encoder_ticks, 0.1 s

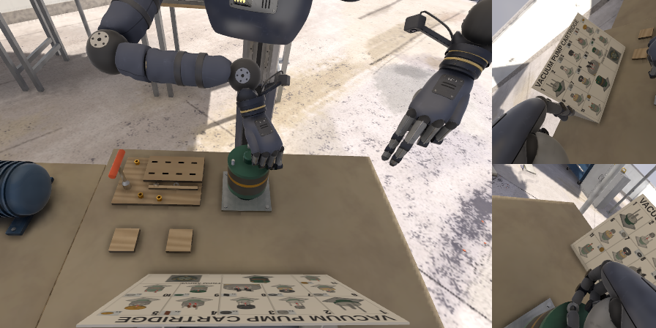R joints 62 12 -92 108 31 -69 57, 408 120 984, 0 0 -100, 71 70 0, 2, tips 17 34 106, 19 57 107, 7 44 68, -10 41 60, -22 40 55. L joints 68 97 -68 125 90 -51 4, 421 370 1150, 0 0 -100, -91 42 0, 96, tips 15 12 123, 23 -105 125, 7 -106 126, -10 -40 66, -21 -39 60. Torso joints 837. Base. Camera 864 145 1490, -65 -11 -75, -23 97 6
2750,2185,1005,3272,2404,1263,2693,2,17,34,106,19,57,107,7,44,68,-10,41,60,-22,40,55,2819,3157,1273,3470,3068,1463,2092,96,15,12,123,23,-105,125,7,-106,126,-10,-40,66,-21,-39,60,837,0,0,2048

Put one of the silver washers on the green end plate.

2744,2185,1002,3269,2397,1266,2694,0,18,36,105,19,55,106,7,44,68,-10,41,60,-21,40,55,2820,3157,1273,3471,3068,1463,2093,96,15,12,123,23,-106,124,7,-106,126,-10,-40,66,-21,-39,59,837,0,0,2048
